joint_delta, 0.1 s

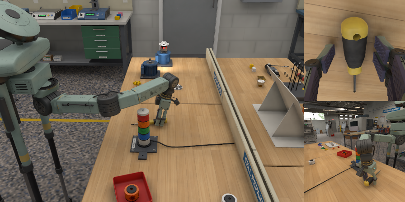R joints 24 100 -93 70 -72 102 37, 779 114 24, -24 -5 -97, 18 -98 0, 60. Torso joints 573. Base. Camera 838 -1132 848, -7 87 -49, 100 7 -2

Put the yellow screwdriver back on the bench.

B500500500
